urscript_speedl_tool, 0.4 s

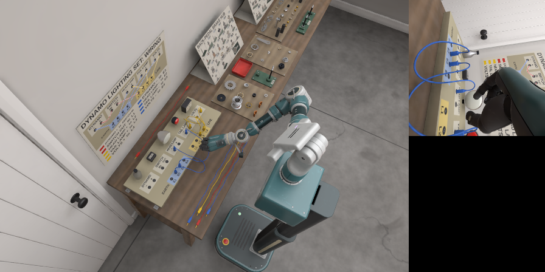R 26 1394 670, -63 67 39, -72 -31 -62, 13, tips 15 27 124, 15 66 125, 6 44 74, -10 40 66, -22 39 59. Base. Camera 1482, 2 89 46, 100 -2 0

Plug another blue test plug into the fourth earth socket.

speedl(in_tool([0.185, 0.205, -0.089, 0.03, 0.63, 1.05]), a=5)
rq_move(221)
set_thumb([0.000, 0.000, 0.000])
set_index([0.000, 0.000, 0.000])
set_middle([0.000, 0.000, 0.000])
set_ring([0.000, 0.000, 0.000])
set_little([0.000, 0.000, 0.000])
set_base([-0.001, 0.001, 0.001])
